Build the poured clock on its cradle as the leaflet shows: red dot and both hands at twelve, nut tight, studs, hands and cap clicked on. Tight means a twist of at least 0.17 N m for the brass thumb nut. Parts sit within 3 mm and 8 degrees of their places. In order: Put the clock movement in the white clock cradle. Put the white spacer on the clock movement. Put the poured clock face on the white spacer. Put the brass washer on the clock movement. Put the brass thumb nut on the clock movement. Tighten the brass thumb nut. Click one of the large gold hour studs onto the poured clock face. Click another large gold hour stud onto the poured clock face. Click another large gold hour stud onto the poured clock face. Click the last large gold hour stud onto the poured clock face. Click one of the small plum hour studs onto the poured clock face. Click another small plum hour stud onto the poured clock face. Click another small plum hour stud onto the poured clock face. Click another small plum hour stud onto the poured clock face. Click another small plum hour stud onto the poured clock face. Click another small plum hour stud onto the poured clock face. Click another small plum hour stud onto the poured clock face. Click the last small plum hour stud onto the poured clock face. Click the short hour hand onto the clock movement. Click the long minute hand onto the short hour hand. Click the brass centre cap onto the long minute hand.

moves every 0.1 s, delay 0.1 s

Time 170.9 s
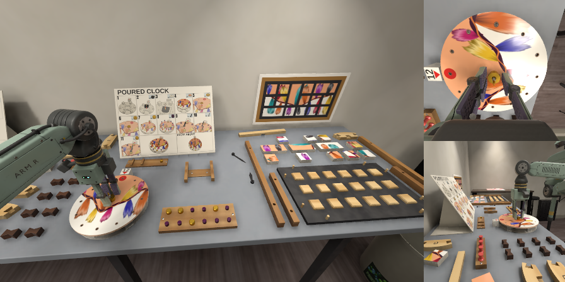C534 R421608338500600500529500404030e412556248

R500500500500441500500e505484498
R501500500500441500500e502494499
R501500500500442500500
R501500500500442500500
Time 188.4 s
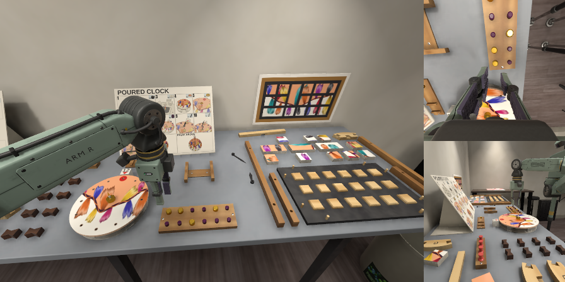C534 R465601331500600500504500400025e415549257

R504524500
R500517500
R499507500500500500500
hold
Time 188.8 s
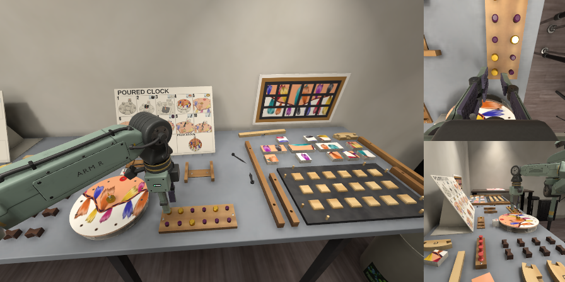C534 R466608331500600500506500400025e414552258

R500500500
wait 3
R500507500
R500514499
R500516499
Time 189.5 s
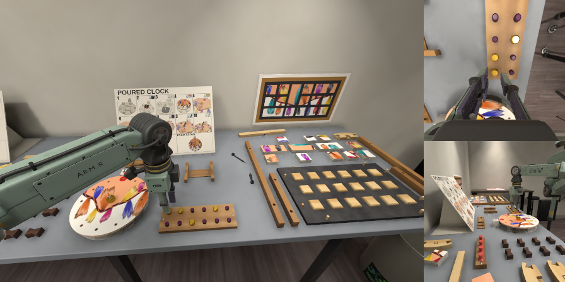C534 R466610331500600500507500400025e413554258

R500513499
R500508500e500500499
hold
R500500500
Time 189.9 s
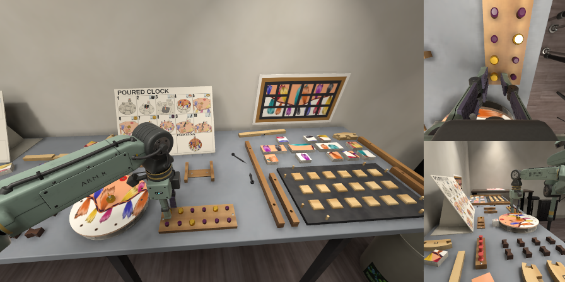C534 R466615331500600500506500400025e413554258

R500499500500500500475
hold
R500500500
hold
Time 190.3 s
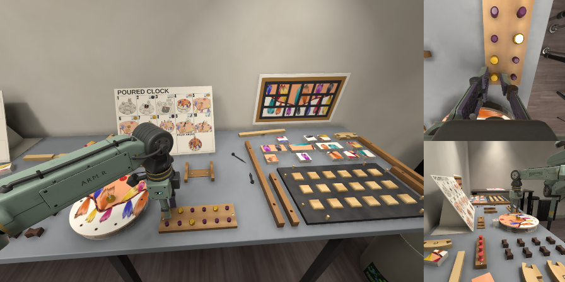C534 R466614331500600500506500400022e413554258

hold
hold
hold
hold
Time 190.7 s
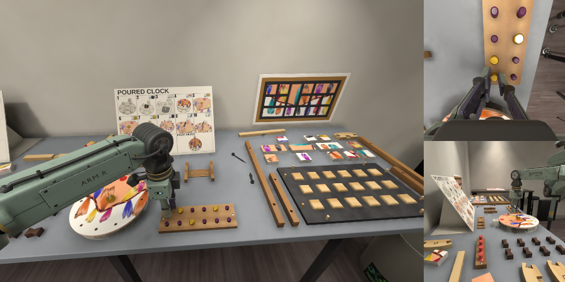C534 R466615331500600500506500400015e413554258

hold
hold
R500488500
R498476502
